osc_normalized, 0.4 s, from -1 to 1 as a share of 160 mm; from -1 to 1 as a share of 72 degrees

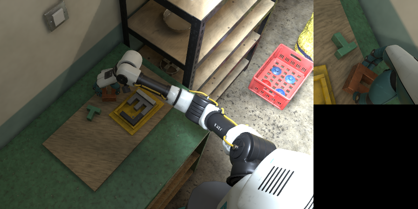R 532 -502 71, 0 0 -100, 98 21 0, 53, tips 15 12 124, 24 81 125, 6 81 125, -10 41 57, -22 41 52. Base. Camera 227 160 1295, 7 -46 -88, -98 -18 2

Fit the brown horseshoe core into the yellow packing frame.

[-0.408, 0.116, 0.103, 0.001, 0.000, -0.325, 0.20, 0.000, 0.000, 0.000, 0.000, 0.000, 0.000, 0.000, 0.000, 0.000, -0.005, 0.009, -0.006, 0.000, 0.000, 0.000, 0.000, 0.000, 0.000]
